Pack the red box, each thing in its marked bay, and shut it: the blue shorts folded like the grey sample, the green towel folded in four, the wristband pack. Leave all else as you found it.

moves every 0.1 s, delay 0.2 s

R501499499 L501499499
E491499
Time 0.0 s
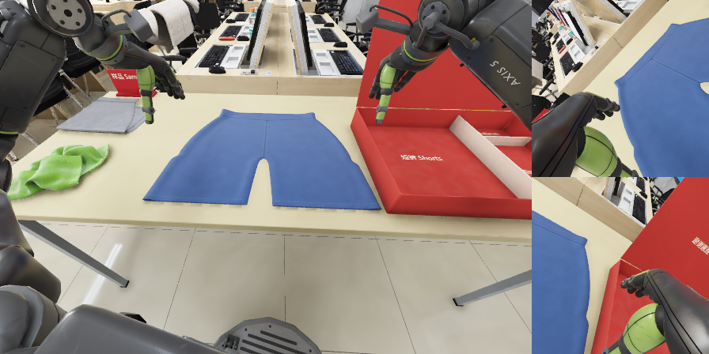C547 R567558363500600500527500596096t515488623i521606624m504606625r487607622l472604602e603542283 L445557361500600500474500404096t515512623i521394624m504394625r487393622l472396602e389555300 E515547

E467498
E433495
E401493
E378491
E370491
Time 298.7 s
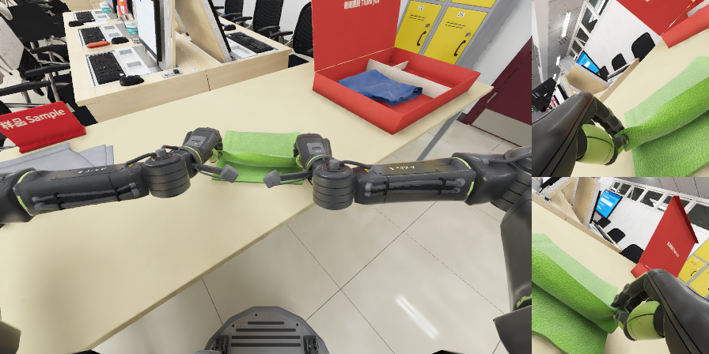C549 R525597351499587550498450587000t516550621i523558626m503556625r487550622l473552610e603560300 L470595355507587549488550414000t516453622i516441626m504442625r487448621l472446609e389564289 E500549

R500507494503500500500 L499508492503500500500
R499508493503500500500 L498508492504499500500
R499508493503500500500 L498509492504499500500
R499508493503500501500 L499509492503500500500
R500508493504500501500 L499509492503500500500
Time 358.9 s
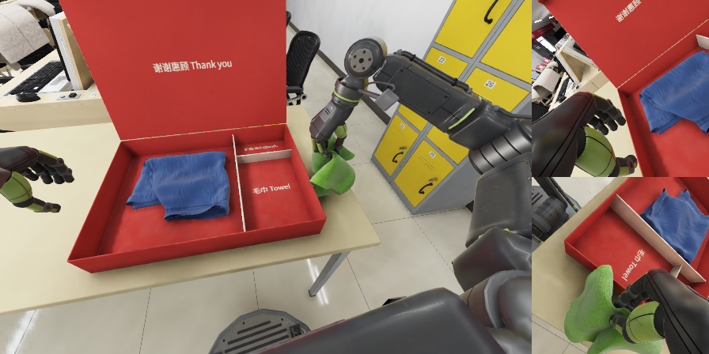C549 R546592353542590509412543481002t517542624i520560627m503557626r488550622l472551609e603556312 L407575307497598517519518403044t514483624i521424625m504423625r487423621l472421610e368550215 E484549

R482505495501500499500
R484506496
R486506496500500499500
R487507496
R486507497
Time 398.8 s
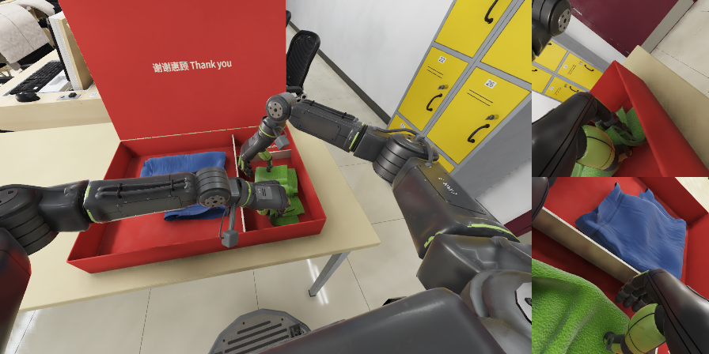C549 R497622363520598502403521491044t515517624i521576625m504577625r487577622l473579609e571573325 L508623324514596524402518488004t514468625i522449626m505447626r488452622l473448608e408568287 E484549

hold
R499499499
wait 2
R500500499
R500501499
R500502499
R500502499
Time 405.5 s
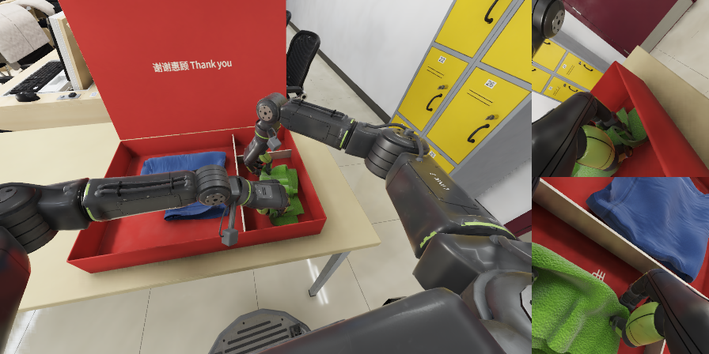C549 R502624364540592504409540491004t516540623i517560626m504558625r487553622l473554609e567570326 L508622324514596523402517488004t514468625i522449626m505447626r488452622l473448608e408567287 E484549

R505473500500499504500 L506480499498500500500
R505473500500499504500 L508479500498499500500
R506474501499499504500 L509479500497499500500
R508475501499499504500e508488500 L509480500497499501500
R510475501499499504500 L509479501498499501500
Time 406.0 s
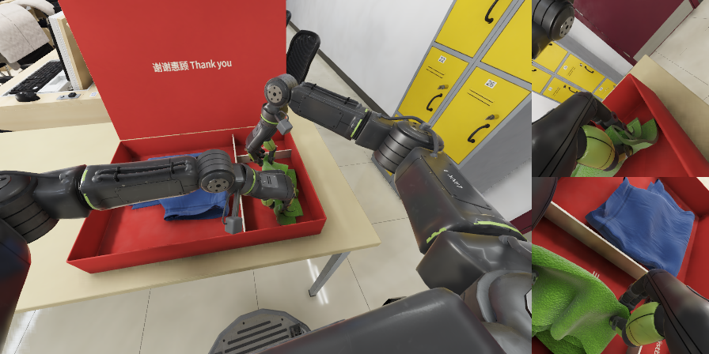C549 R504612365533594505407534489004t516540623i517560626m504558625r487553622l473554609e571566326 L512613324514597519402516487004t514468625i522449626m505447626r488452621l473448608e410562289 E484549

R511475501499499504500 L511478501498499501500
R512476501499498504500 L511478501497499500500
R513475502500499504500 L512478501497500500500e512486506
R513476502500499504500t503532483 L512478501498500501500
R513477502499499504500 L513478501498499501500
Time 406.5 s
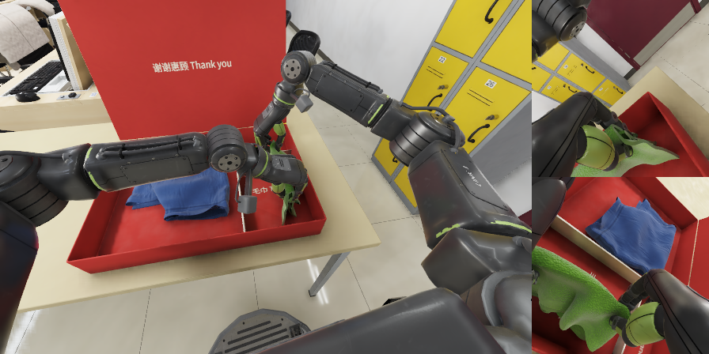C549 R509599366525597503404526485004t517540623i517561626m504558625r487553622l473554609e576561325 L517602325512598514402514484004t514468625i522449626m505447626r488452621l473448608e416556293 E484549

R514478502499499504500i503476490 L514478501498499501500
R515479502500499504500 L514480502498500501500
R515480502500499503500 L514481502498500501500
R514483502499500503500 L513483501
R512486501499500502500 L510485501499500501500
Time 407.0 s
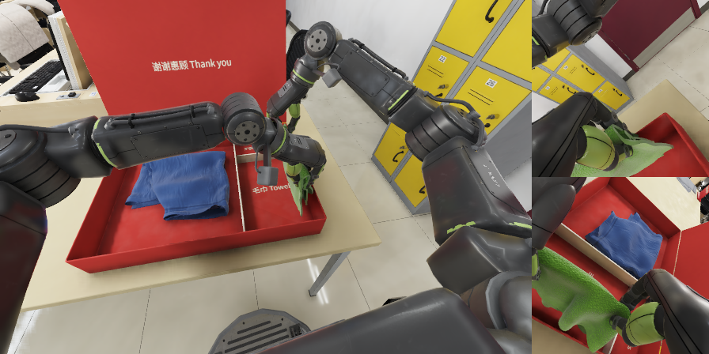C549 R517587368518598503403518483004t516541623i515561626m504559625r487552622l473554609e581558324 L525591326510599510402512483004t514468625i522449626m505447626r488452621l473448608e424548296 E484549

R508490501500500501500 L507489500
R504493500500500501500m501488495 L504493500
L502496499
R500498499l500499500e502496499
hold
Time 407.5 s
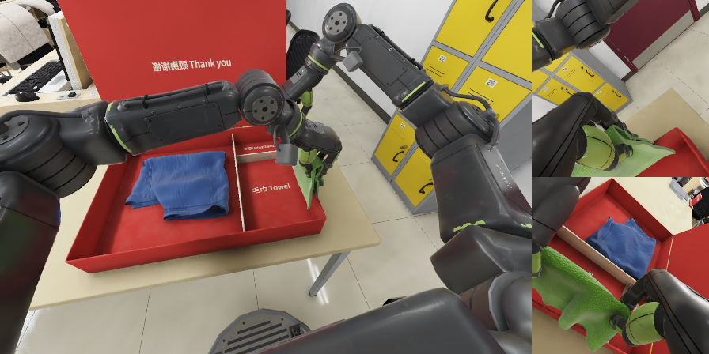C549 R522581369514599502402514483004t516541623i516561626m504559626r487552622l473554609e584556323 L530584327509599508402510483004t514468625i522449626m505447626r488452621l473448608e430545297 E484549

hold
hold
L499499499
hold
hold
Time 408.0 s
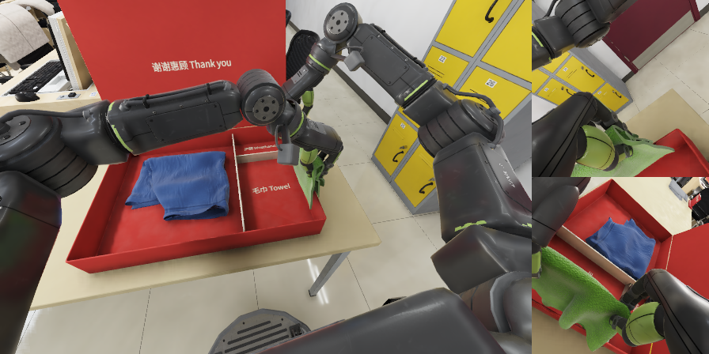C549 R523581369514599502402514483004t516541623i516561626m504559626r487552622l473554609e584555323 L530585327509599508402510483004t514468625i522449626m505447626r488452621l473448608e430545297 E484549

hold
hold
hold
hold
R506499501 L506498499498500500500
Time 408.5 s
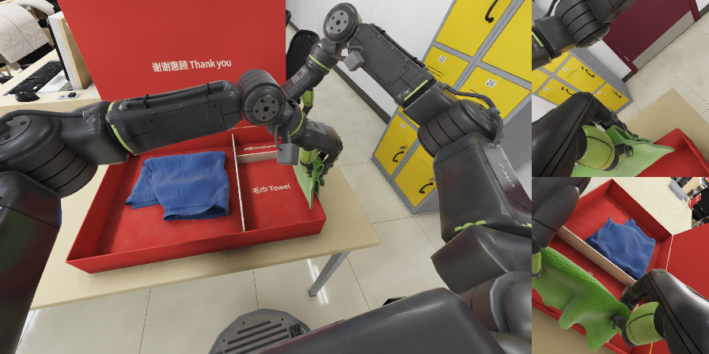C549 R523581369514599502402514483004t516541623i516561626m504559626r487552622l473554609e584555323 L530585327509599508402510483004t514468625i522449626m505447626r488452621l473448608e430545297 E484549

R513499503 L513498500497500500500
R516499504 L517498500497499499500
R516498504501500500500 L517498500497499499500
R515498504 L516498499497500499500
R513498504 L514498499498500499500
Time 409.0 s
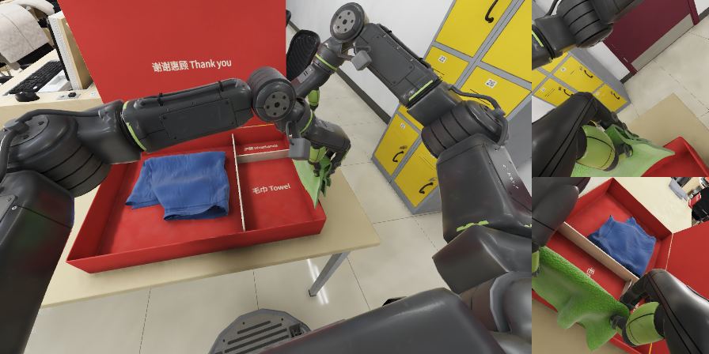C549 R527581370514599502402514483004t516541623i516561626m504559626r487552622l473554609e586555322 L535584328509599505402510483004t514468625i522449626m505447626r488452621l473448608e435546298 E484549

R508499502 L508498499
hold
hold
hold
L500499498
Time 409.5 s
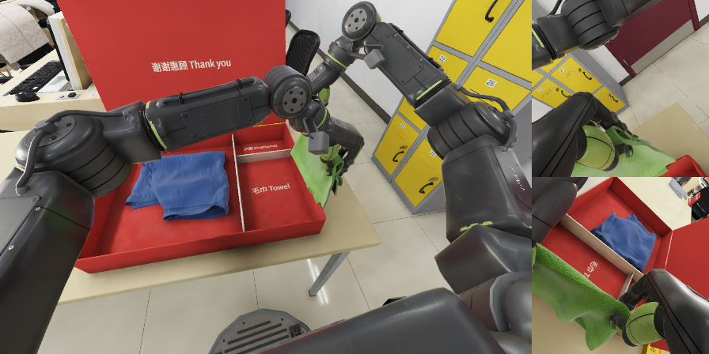C549 R533581372514599503402514483004t517541623i516561626m504559626r487552622l473554609e588555321 L541584328510599502402510482004t514468625i522449626m505447626r488452621l473448608e441546299 E484549

hold
hold
hold
hold
hold
R502495500 L502495499e504496500
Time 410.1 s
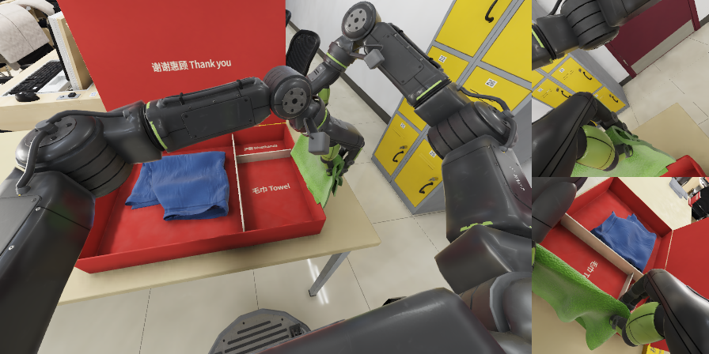C549 R533581372514599503402514483004t517541623i516561626m504559626r487553622l473554609e588555321 L541584328510599502402511482004t514468625i522449626m505447626r488452621l473448608e441547299 E484549

R506492500 L506492499e508493500
R510490500 L510490499e513489500
R513490501500500500500 L513490499e516485499
R513491501 L514491499500500500500e517488499
R512495501 L513495499e516495499
R509502501500500499500 L510503500500500499500
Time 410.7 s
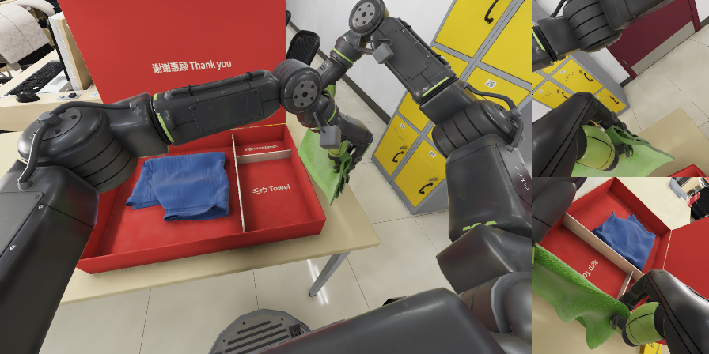C549 R537578373514599503403514483004t517541623i516561626m504559626r487553622l473554609e589553320 L545581329510599502402511482004t514468625i522449626m505447626r488452621l473448608e445542298 E484549

R507511500500500498500 L507511500500500498500
R505517500501500497500 L505516499501500498500
R503519500501500497500 L503519498501499498500
R498517499501500498500 L499518497501499498500
R493514498501500498500 L494515497501500498500
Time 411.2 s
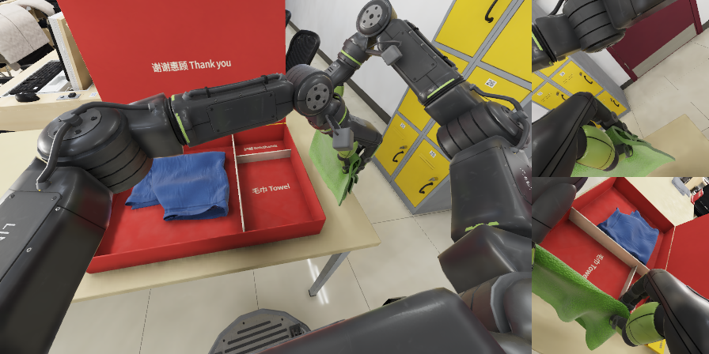C549 R542581374516599503403516482004t517541623i516561626m504559626r487552622l473554609e591554319 L550584329512599502402513483004t514468625i522449626m505447626r488452621l473448608e450544299 E484549

R487512497501500497500 L488512496501500497500
R483511496 L484511496
R480511495500500498500 L482511495500500498500
R480511496500500497500 L482511495500500497500
R481510496 L482510495
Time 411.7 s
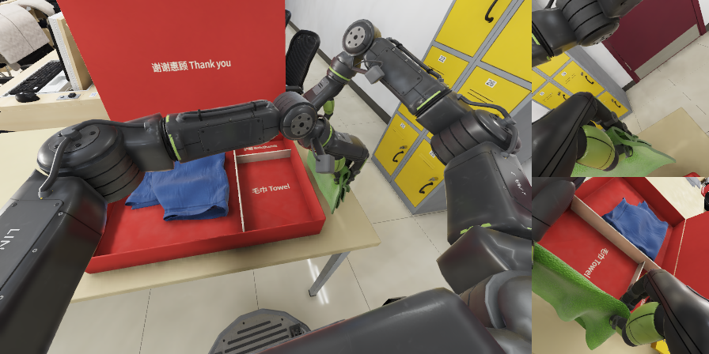C549 R538590373520598504404521482004t517541623i516561626m504559626r487552622l473554609e590558320 L546593329517599503403517482004t514468625i522449626m505447626r488452622l473448608e443550299 E484549

R482510495501500498500 L483510495501500498500
R483510495 L484510495
R483510496501500499500e492501504 L484510495
R483509497 L485509496
R483509496500501499500 L485509496
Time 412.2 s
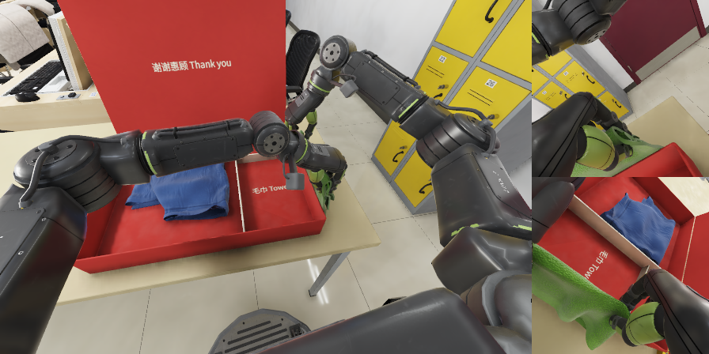C549 R530596371524597504405525482004t517541623i516561626m504558626r487552622l473554609e586561322 L538598327520598504404521483004t514468625i522449626m505447627r488452622l473448608e433555298 E484549

R483510496500501499500 L485509495500499499500
R483509496501500499500 L484509496
R483509496 L484509496
R484510496500500499500 L485510496
R485511497 L487510496
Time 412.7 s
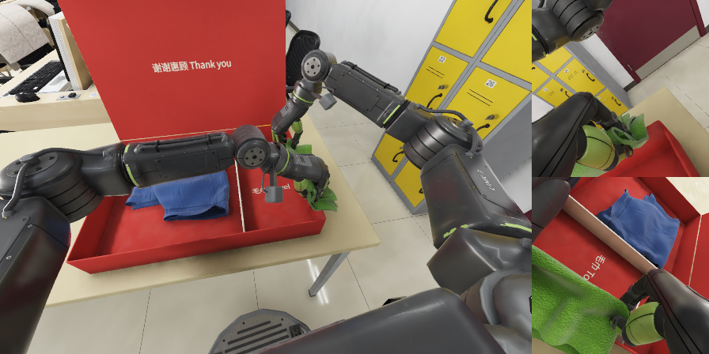C549 R520602370526596505405527483004t517541623i516561626m504558626r487552622l473554609e581562323 L530604325522598504404522482004t514468625i522449626m505447626r488451622l473448608e425559296 E484549

R486512497 L488510496
R487513497 L488510497
R487513497 L488511497500500501500
R487513497 L488512496
R487513497 L488511496
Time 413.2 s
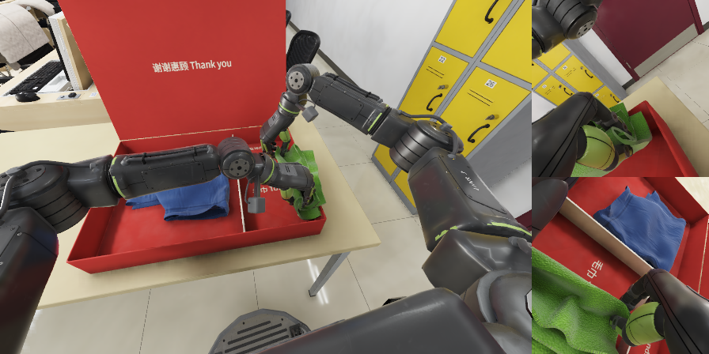C549 R513608368527596505405527483004t517541623i516560626m504558626r487552622l473554609e576566325 L523610324522598504404522482004t514468625i522449626m505447627r488451622l473448608e418563293 E484549

R487513497 L488510496500500501500
R486512496 L488509496e492502496
R485510496 L487509496500500501500e492501496
R485510496500500501500 L486508496500500501500
R484510496500500502500 L485507496500500502500
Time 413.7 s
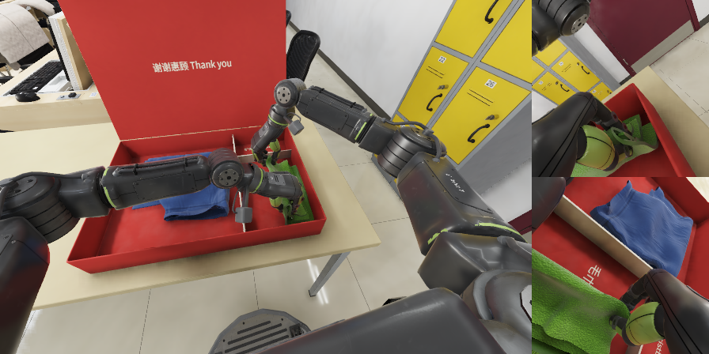C549 R505617367527596505405527483004t517540623i516560626m504558626r487552622l473554609e572569325 L516617323520598503404521483004t514468625i522449626m505447627r488451622l473448608e414566291 E484549

R484509496 L485506496
R485506496 L486506496
R487505497500500501500 L488505496500500501500
R490503497 L491503497
R493502498 L494502498
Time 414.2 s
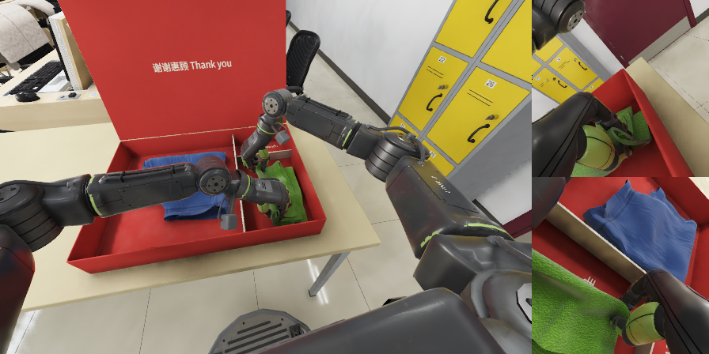C549 R497622365525597504405526482004t517541623i516560626m504558626r487552622l473554609e567573326 L509621321519598503403519483004t514468625i522449626m505447626r488451622l473448608e408568287 E484549

R497501499501501501500 L497501498500499501500
hold
Rr501499500 L499500499500500501500
R500499500500500500500
hold
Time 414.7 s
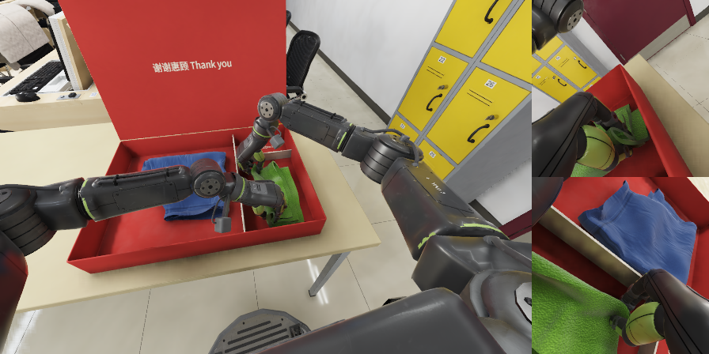C549 R494624365524597504405524483004t517541623i516560626m504559626r487553622l473554609e565574326 L506622321518598503403518482004t514468625i522449626m505447626r488451622l473448608e407568286 E484549

hold
R499498499500500501500i504477491 L498500499500500501500t506458480
R499498499500500503500t502523489i504481493m500492496r500502500l499503500 L497500498500500502500t505465486i498515493m499509495r500501498l500498501
R499499499500500504500t498505498i500493497m499498498r500507500l500506500 L496499498500499502500t503485495i499500498m499498498r500492500l499493501
R499499499499500503500t494493501i495501499m499503499r500510500l500508500 L496499499500499502500t502495499i501491501m499495499r500490500l500493501
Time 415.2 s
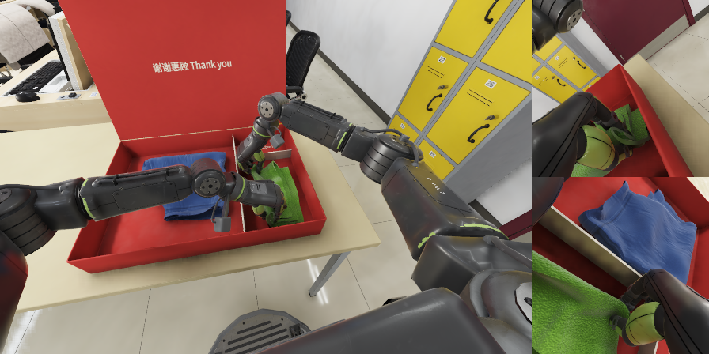C549 R494624365524597504405524483004t517541623i517561626m504559626r488552622l473554609e565574326 L506622321517598503403518483004t514468625i522449626m505447626r488451622l473448608e407568286 E484549

R499498499499500503500t495488501i497505499m500507499r500508499l500510500 L496498499500500502500t502505499i502484500m501488499r500485500l500491500
R499498499500500503500t495489501i499503499m500504499r500506499 L497497499500500502500t502501499i501493499m500495499r500492500
R499497499500500504500t496489500i499506499m500507499r500506500l500507500 L497497499500500502500t501507499i500490498m501490499r500491500l500491500
R498496498500500504500t497491500i500504500m500508500r500506500l500505500 L497496498499500503500i500496499m500494500l500493500
R498495498500500504500t499492500m500509501l500504500e504498500 L496495498i500497500m500496500l500494500
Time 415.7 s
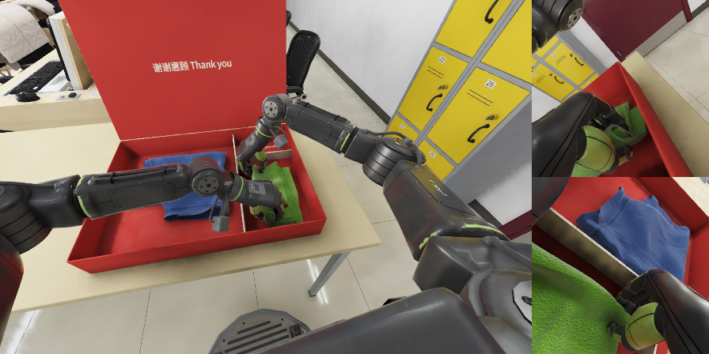C549 R494624365518598503403518483016t516531624i521563625m504563625r488562622l473564609e567575325 L504622321514599503403514483017t515469625i521437626m504438625r488438621l473439609e406566286 E484549

R498494498499500503500t500497500i500502501m501509501r500503500l500503500 L496495498500500502500i500499501m500499501r500497500l500496500
R498493498499500503500t502502500 L496495498500500502500
R497494498500499504500t502502500i500502500m500506500r500502500l500503500 L496494499500500502500t500502500i500499500m500499500r500498500l500497500
R498494498500499503500l500502500 L496493499500500502500i500499500m500499500
R500494499499500503500m500502501 L496494498500500502500r500499500
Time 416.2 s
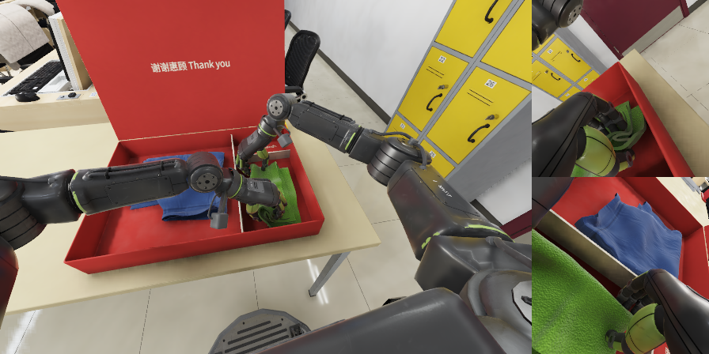C549 R493622365512599502402512483034t513521624i521569625m504570625r488569621l473571609e569575324 L502620320510600502402510482028t515475624i521431625m504431625r488431621l473429609e406563287 E484549

Rm500499501 L498496498
Rm500496500
R500499499
Rm500497499
R499498499m500499500r500501500 L499498499m500499500
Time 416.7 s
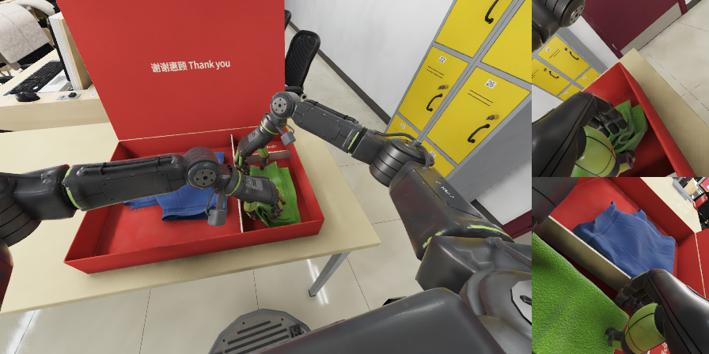C549 R493620365506600501402507482034t515523624i521570625m504574626r488571621l473573609e570575324 L501618320507600502402507482031t515476624i521430625m504430625r488429621l473427609e405561287 E484549

R500494499 L499494499500500501500
R500488499500500501500t500499500i500501500m500501500r500501500l500501500 L498490499499499501500t500502501i500498500m500498500r500499500l500499500e500490501
R501481499r500501500 L496484498499498501500m500499500
R502478498500500502500t500498500i500502500m500501500r500501500l500502500 L494480498500498502500t500502500m500499500r500498500l500498500
R502477498r500501500 L491476497500497502500m500499500
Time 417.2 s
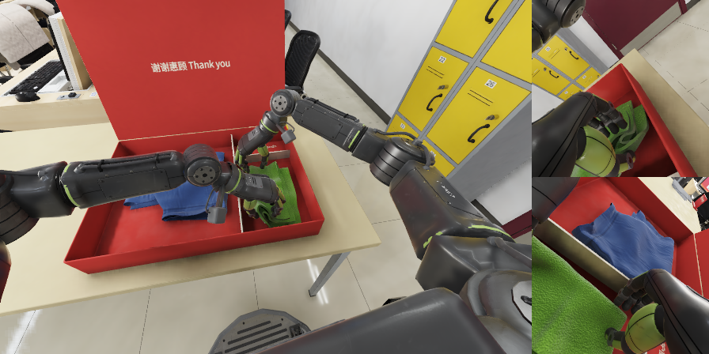C549 R493618365506600501402506482033t515523624i521571625m504571625r488572621l473573609e570574324 L501616320506600501402506481032t515477624i521429626m504429625r488429621l473427609e405559287 E484549

R503479498500500501500m500501500r500501500l500502500 L489473497499495501500i500499500r500498500
R504482497r500501500 L486472496499493501500t500501500m500499500r500499500
R505484496500501500500t500499500i500501500m500501500r500501500 L485472495500492501500i500499500m500499500r500499500
R507486495 L483473494500491500500e485481487
R508488495500501500500m500501500r500501500 L481473493500491500500t500501500i500499500m500499500r500499500l500499500e483480484
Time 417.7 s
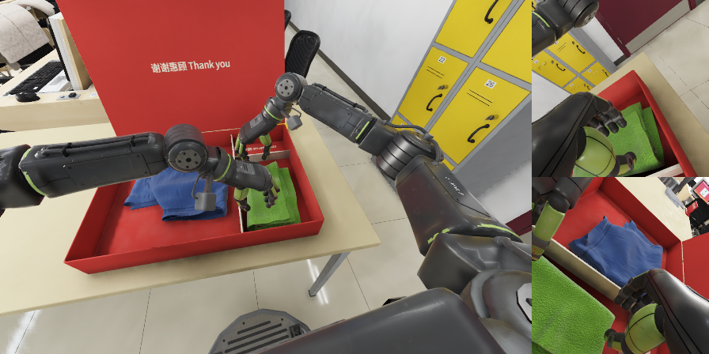C549 R494608364504600501402504482036t515521624i521572625m504573625r488573622l473576609e573571325 L495604319503600500404503473036t515479624i521427626m504427625r488427621l473425609e401550284 E484549

R508489494499501500500 L480475493500491500500
R509490493500501500500t500499500i500501500r500501500l500501500 L479477493500491500500t500501500
R509491493500501500500 L479480494500492500500
R509492494500501500500 L479483494500492500500t500501500i500499500m500499500r500499500l499499500
R508492494500501500500 L480485495500491500500
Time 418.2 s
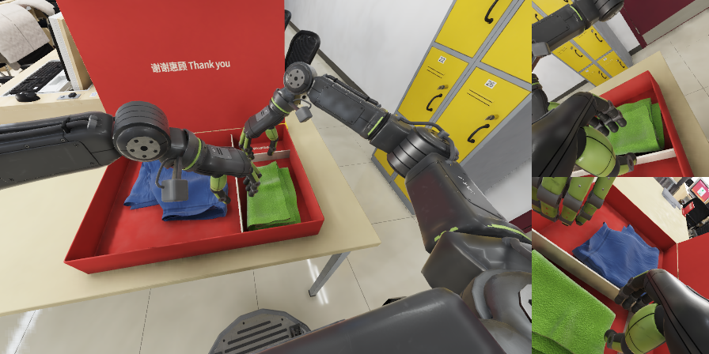C549 R499601362504600501401504484038t515520624i521574625m504574625r488574622l473576609e578569324 L485590316503600501410503457038t515480624i521426626m504426625r488426621l473424609e392541276 E484549

R508492494500501500500 L480487495500490500500l500499500
R508493495500501500500 L480489495500490500500l500499500
R507494495500501500500 L479490495500490500500t500501500i500499500m500499500r500499500e487493480
R507494494 L478490496501490500500e488493479
R507493494500501500500 L479490495501490500500l500499500
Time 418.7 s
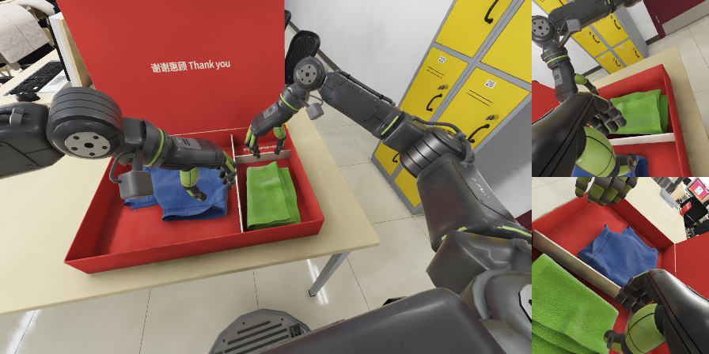C549 R503598359503600501401504486039t515520624i521574625m504574625r488575622l473577609e583568322 L474583314503600502419504442040t515481624i521425626m504425626r488425621l473423609e384537266 E484549

R508493495 L479491495501490499500
R508494495500501500500 L479491495501490499500t500501500
R508495494 L478492495500490500500
R508496494500501499500 L478493495500490500500i500499500m500499500r500499500l500499500
R508496494e509495496 L478494495501490500500
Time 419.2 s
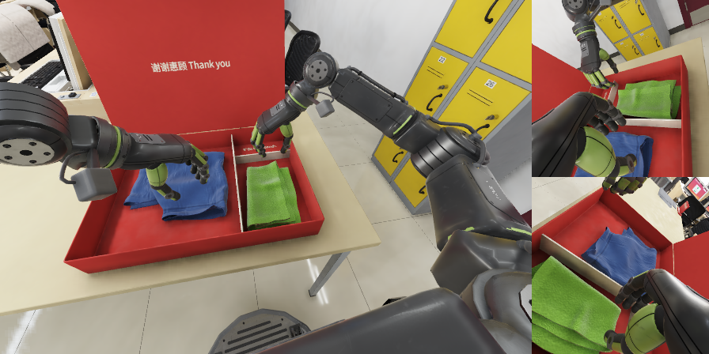C549 R507594357503600501401503488039t515520624i521574625m504574625r488575622l473577609e587567321 L463578312504600505431507428042t515482624i521425626m504424626r488424621l473422609e378535254 E484549

R507496495500501500500 L478496495501491500500t501501500
R507497495 L480497495500492500500
R506498496500501500500 L484498496500493499500
R504498497 L488498497501494500500
R503498498 L492499498500496500500
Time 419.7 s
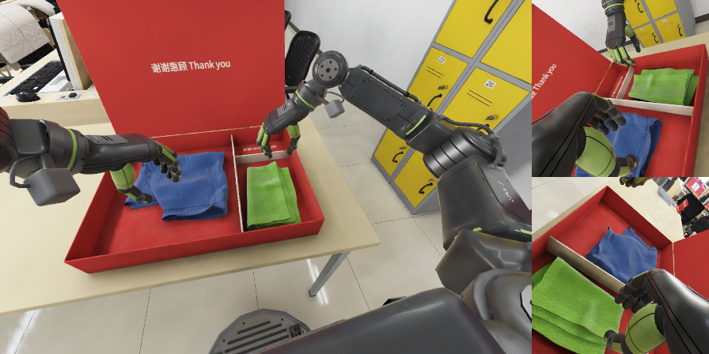C549 R511593354504600501401504490039t515520624i521574625m504574625r488575622l473577609e592565319 L451576310504600506445508417044t515483624i521424626m504423626r487423621l473421609e373537243 E484549

L496499499
L499499499
R500500499
hold
hold
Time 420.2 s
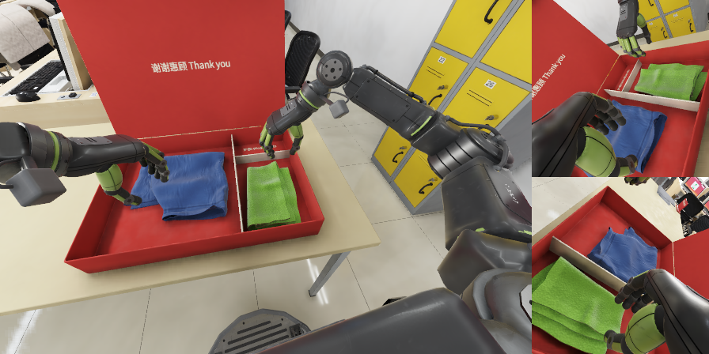C549 R513593354504600501401504490039t515520624i521574625m504574625r488575622l473577609e593565318 L447575309504600507450508414044t515483624i521424626m504423626r487423621l473421609e372538239 E484549

hold
L501499499
hold
L501499499
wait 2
R503497499500501500500 L504500501500501500500
R506495500500502501500 L509501503500503500500t500499500i500501500m500501500r500501500l500501500
R510493501500503501500 L514502506500506501500e506495516
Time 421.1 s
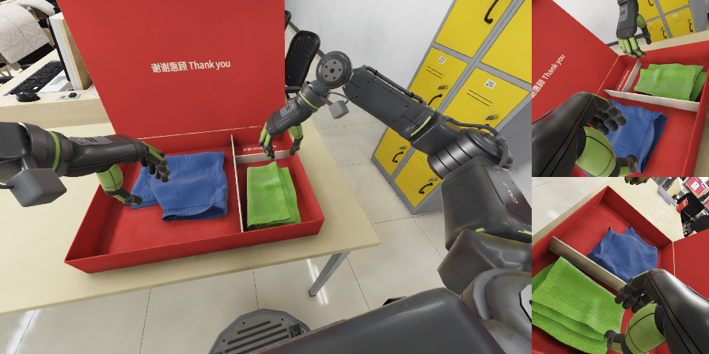C549 R513593354504600501401504491039t515520624i521574625m504574625r488575622l473577609e593565318 L448575309504600507450508414044t515483624i521424626m504423626r487423621l473421609e372538240 E484549

R513492501500503501500 L518502508500508501500r500502500l500502500e508494520
R515491501500504501500 L522504510500510501500t500495499i499503499m500502499e510497525
R517490501499505501500 L525505512499511500500t500498500i500502500m500502500r500502500l500502500e512498528
R518489501499505501500 L526506513499511500500t500495500i500503500m500502500
R519489502500504501500 L525506513500511501500t500499500m500502500r500502500l500502500
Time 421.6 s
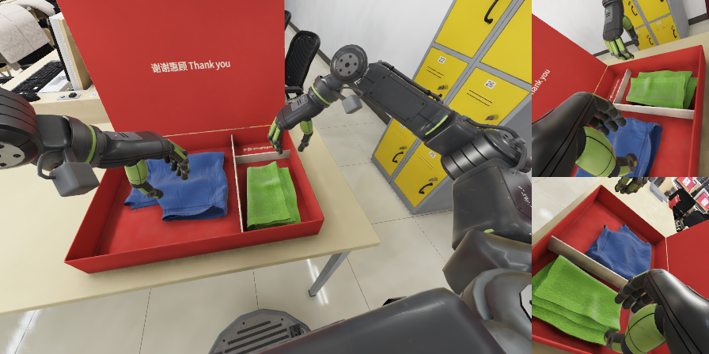C549 R519589355502600500400502497039t515520624i521574625m504574625r488575622l473577609e597564315 L457577314504600505438506422039t515480624i521426625m504425625r488425621l473423609e375536249 E484549

R519490501500504501500 L525507513500511501500t500495499i500503499
R519491501500505501500 L525507513500511501500t500501500i499500500m500501500r500502500l500502500
R519491501500505501500 L525507513500511500500t500497500i500502500m500501500
R519491500500505501500t500499500m500501500 L525507514500511500500t500492499i500504500m500502500
R519491500500506501500 L526508515499510500500t501488498i500507499m500504499e522504527
